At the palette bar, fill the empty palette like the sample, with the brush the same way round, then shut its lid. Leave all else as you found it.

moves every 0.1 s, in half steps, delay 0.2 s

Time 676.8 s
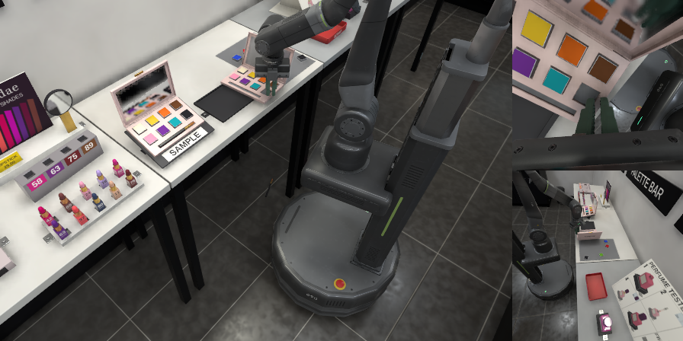C550 R515708511500600500600500498008e571586472

hold
hold
hold
hold
hold
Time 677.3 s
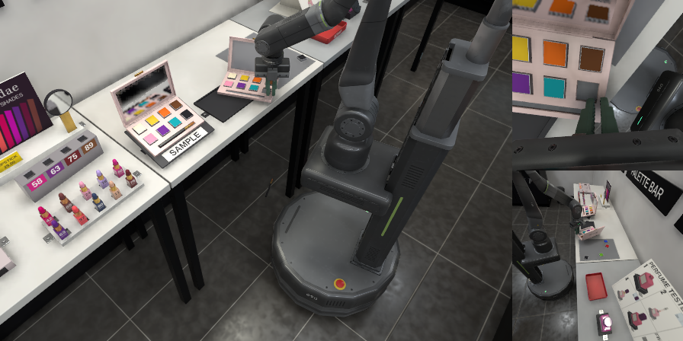C550 R515708511500600500600500498008e571586472

hold
hold
hold
hold
hold
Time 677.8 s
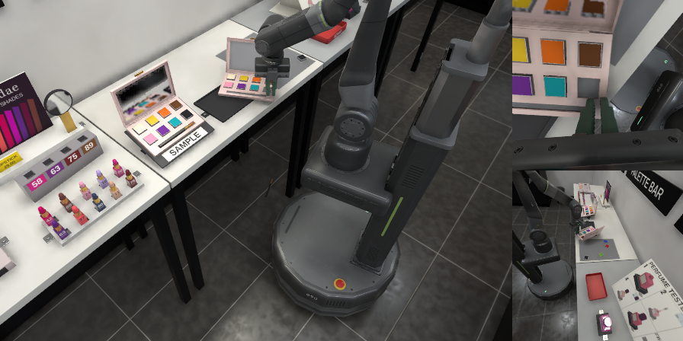C550 R515708511500600500600500498008e571586471

hold
hold
hold
hold
hold
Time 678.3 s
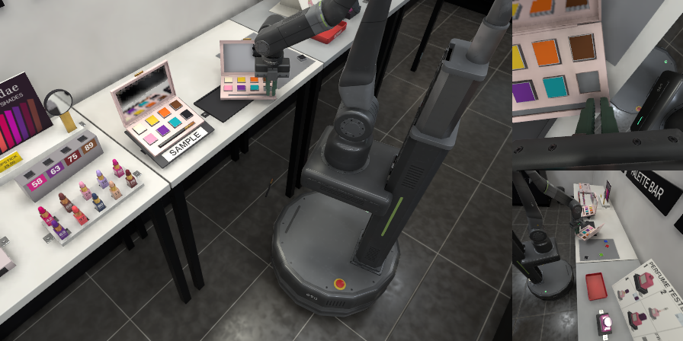C550 R515708511500600500600500498008e571586472

hold
hold
hold
hold
hold
